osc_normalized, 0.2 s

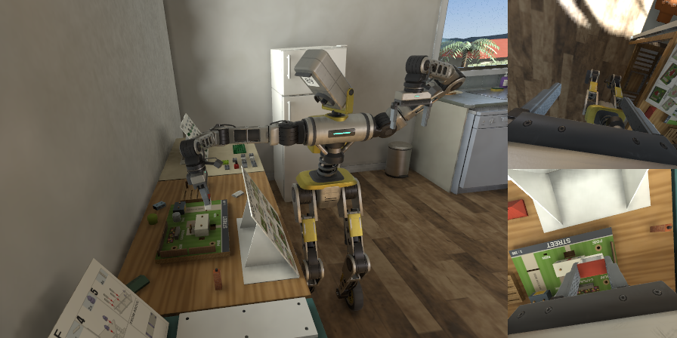R 284 -584 997, 1 17 -98, 100 -1 1, 43. L 289 182 1223, 0 0 -100, 0 -100 0, 110. Base. Camera 1320 -495 1540, -92 8 -39, 11 99 -5

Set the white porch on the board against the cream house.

[0.000, 0.000, 0.000, 0.000, 0.000, 0.000, 0.39, 0.000, 0.000, 0.000, 0.000, 0.000, 0.000, -1.00, -0.313, 0.000, -0.002]
